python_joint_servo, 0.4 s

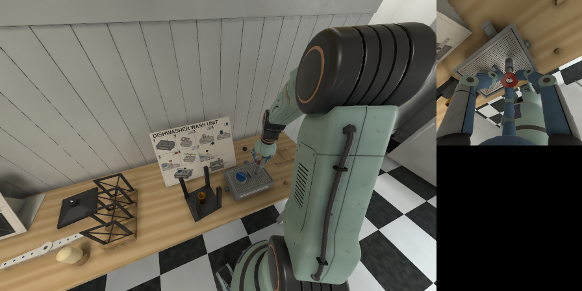R joints 35 15 121 6 39 124, 322 -233 158, 0 0 -100, -96 -28 0, 26, tips 0 -20 146, 18 10 146, -19 11 146. Torso joints 290. Base. Camera 41 169 724, 61 -35 -71, -50 -86 0
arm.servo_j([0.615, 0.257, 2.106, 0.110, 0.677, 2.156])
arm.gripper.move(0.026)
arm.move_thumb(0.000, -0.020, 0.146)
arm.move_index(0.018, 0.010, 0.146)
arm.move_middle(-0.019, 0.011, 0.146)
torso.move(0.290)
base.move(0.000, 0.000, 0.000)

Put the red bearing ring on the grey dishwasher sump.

arm.servo_j([0.613, 0.288, 2.116, 0.116, 0.637, 2.151])
arm.gripper.move(0.011)
arm.move_thumb(0.000, -0.015, 0.144)
arm.move_index(0.011, 0.007, 0.143)
arm.move_middle(-0.011, 0.006, 0.143)
